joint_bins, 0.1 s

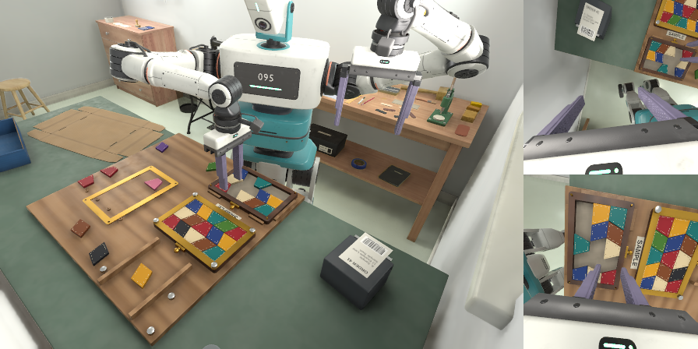R joints 106 19 -96 102 -76 86 15, 399 -27 65, 0 0 -100, 92 -38 0, 47. L joints 142 62 -102 109 126 -114 53, 330 299 261, 0 0 -100, 0 -100 0, 128. Torso joints 346. Base. Camera 1022 230 602, -76 -21 -61, -28 96 2

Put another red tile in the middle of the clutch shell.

128 146 128 137 126 130 119 94 128 128 128 128 128 128 128 255 128 128 128 128
